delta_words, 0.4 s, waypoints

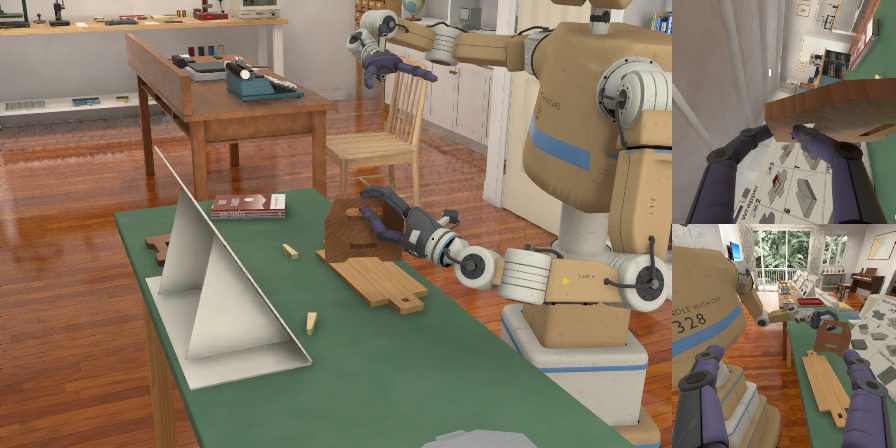R 141 279 1634, 31 19 -93, -95 4 -31, 126, tips 0 -74 146, 0 74 147. L 52 419 1216, -73 -23 64, -1 94 34, 15, tips 0 14 145, 0 -17 146. Base. Camera 615, 0 35 94, 100 0 0

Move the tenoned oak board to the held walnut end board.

R left 1 tipaway 0 L right 0 tipaway 0 close 15t500471483i500543472 B527488636
